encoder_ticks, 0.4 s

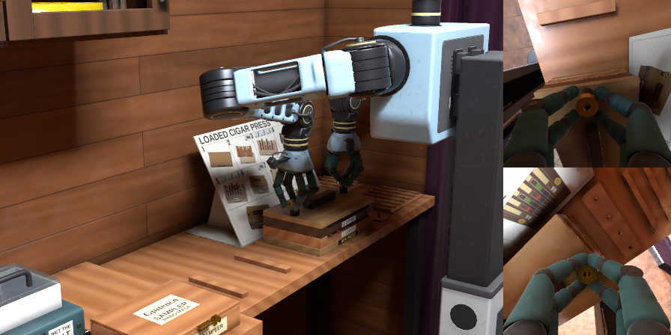R joints 92 52 -119 130 72 -69 -150, 333 -169 115, 0 -1 -100, -64 -77 0, 0, tips 20 -5 129, 19 7 130, -19 9 129, -19 -8 129. L joints 80 33 -106 120 -109 76 82, 334 66 112, 0 0 -100, 99 -17 0, 19, tips 18 18 131, 19 -18 131, -19 -18 131, -19 18 131. Torso joints 863. Base. Camera -542 1417 617, 58 -78 -25, -80 -60 -1
3090,2644,693,3524,2867,1267,347,0,20,-5,129,19,7,130,-19,9,129,-19,-8,129,2957,2419,842,3418,809,2917,2976,19,18,18,131,19,-18,131,-19,-18,131,-19,18,131,863,0,0,2048

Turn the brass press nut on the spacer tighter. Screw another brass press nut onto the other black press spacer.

3034,2655,751,3521,2851,1233,1000,0,19,2,126,19,-6,123,-19,-3,124,-19,4,123,2885,2433,909,3419,770,2968,3629,20,18,18,131,19,-18,131,-19,-18,131,-19,18,131,863,0,0,2048
